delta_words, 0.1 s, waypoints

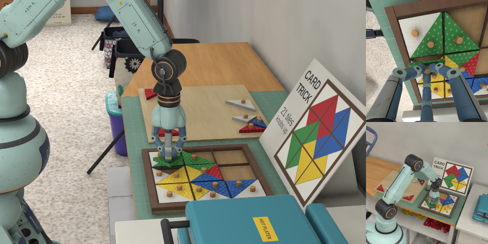R -26 774 1459, 0 100 0, 87 0 -50, 8, tips 0 -11 146, 11 6 146, -10 6 146. Base. Camera 842, 1 42 91, 100 -2 0

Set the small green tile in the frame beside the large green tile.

R down 7 near 2 ccw 1 close 8t500514493i481490488m519490488 B500500500
